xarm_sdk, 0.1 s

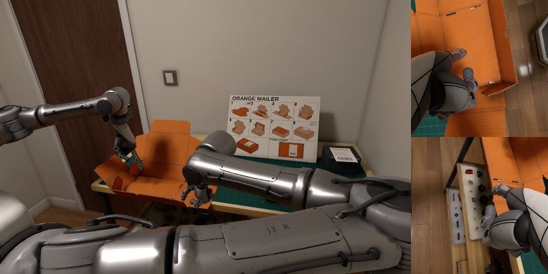R 452 -255 938, -16 -20 -97, 59 77 -26, 0, tips 29 90 95, 29 155 104, 6 44 69, -10 41 63. L 589 150 1003, -29 61 -74, -31 67 67, 0, tips 29 -91 94, 29 -157 102, 5 -43 69, -11 -41 64. Base. Camera -42 -444 1419, 86 30 -41, 29 -95 -7
right.set_servo_cartesian([451.9, -255.2, 937.5, -165.2, -0.1, 142.5])
right.set_gripper_position(0)
right.move_thumb(28.6, 89.9, 94.5)
right.move_index(28.8, 154.8, 104.4)
right.move_middle(5.6, 44.2, 68.8)
right.move_ring(-10.5, 40.9, 63.1)
left.set_servo_cartesian([589.4, 150.0, 1002.6, 137.9, -0.1, -154.9])
left.set_gripper_position(0)
left.move_thumb(28.8, -90.8, 94.0)
left.move_index(28.8, -157.3, 102.2)
left.move_middle(5.3, -43.0, 69.2)
left.move_ring(-10.9, -41.0, 63.6)
base.move(0.0, 0.0, 0.0)

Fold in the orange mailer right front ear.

right.set_servo_cartesian([452.1, -255.2, 937.5, -165.2, -0.1, 142.5])
right.move_thumb(29.0, 90.8, 94.6)
right.move_index(28.6, 155.1, 104.0)
right.move_middle(6.3, 43.0, 68.5)
left.set_servo_cartesian([590.5, 149.1, 996.9, 137.9, -0.1, -154.9])
left.move_thumb(28.8, -90.8, 94.1)
left.move_index(29.0, -157.6, 101.7)
left.move_middle(5.5, -42.8, 68.9)
base.move(0.0, 0.2, 0.0)
